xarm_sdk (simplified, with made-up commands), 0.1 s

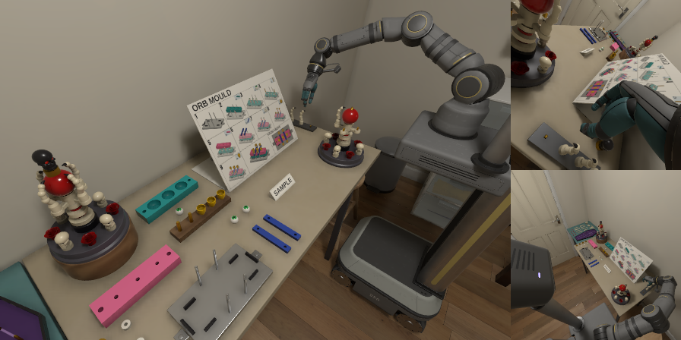R 559 132 932, -1 1 -100, -5 100 1, 16, tips 13 19 104, 13 60 105, 5 36 62. Base. Camera 83 1041 1400, 49 -59 -64, -77 -64 0
arm.set_servo_cartesian([559.4, 131.7, 932.5, 179.4, -0.6, -177.4])
arm.set_gripper_position(172)
arm.move_thumb(12.7, 19.0, 104.3)
arm.move_index(12.7, 59.6, 105.3)
arm.move_middle(5.0, 36.2, 61.9)
base.move(0.0, 0.0, 0.0)

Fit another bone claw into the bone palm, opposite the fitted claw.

arm.set_servo_cartesian([606.7, 108.5, 909.8, 179.6, 0.0, -177.0])
arm.set_gripper_position(170)
arm.move_thumb(12.8, 18.5, 104.3)
arm.move_index(12.6, 58.8, 105.3)
arm.move_middle(4.8, 36.5, 62.2)
base.move(0.0, -0.1, 0.0)
